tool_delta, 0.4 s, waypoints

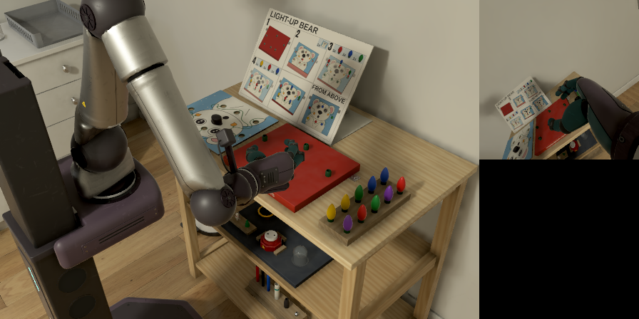R 37 606 836, -4 28 96, 100 -1 4, 52, tips 15 14 124, 24 81 126, 6 81 125, -10 40 66, -21 39 59. Base. Camera 876, -3 60 80, 100 5 0

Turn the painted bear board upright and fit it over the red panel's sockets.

R490495589552476460502t500498500i500499500m500499500r500500500l500500501 B500500500
